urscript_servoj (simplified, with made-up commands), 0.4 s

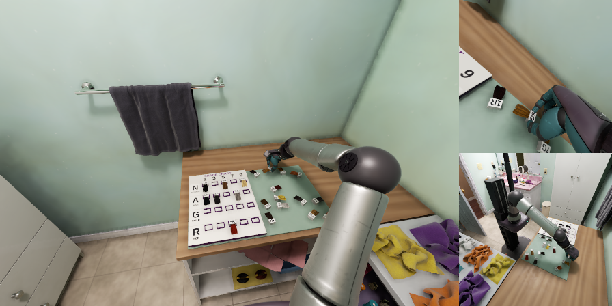R joints 35 47 31 77 -9 27 -25, 690 -115 29, 0 0 -100, 98 20 0, 8, tips 15 29 124, 15 62 125, 6 44 70, -10 40 62, -21 40 56. Torso joints 520. Base. Camera 29 146 640, 79 -6 -61, -7 -100 0
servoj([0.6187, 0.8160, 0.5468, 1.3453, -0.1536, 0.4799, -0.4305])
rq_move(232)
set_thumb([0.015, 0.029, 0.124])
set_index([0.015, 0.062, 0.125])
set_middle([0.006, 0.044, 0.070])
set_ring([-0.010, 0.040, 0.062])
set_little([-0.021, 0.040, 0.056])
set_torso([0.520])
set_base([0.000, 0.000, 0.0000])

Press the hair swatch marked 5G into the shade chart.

servoj([0.7216, 0.7405, 0.7089, 1.3892, -0.1312, 0.6012, -0.5763])
rq_move(255)
set_thumb([0.016, 0.044, 0.120])
set_index([0.018, 0.047, 0.120])
set_middle([0.007, 0.044, 0.065])
set_ring([-0.010, 0.040, 0.059])
set_little([-0.021, 0.041, 0.053])
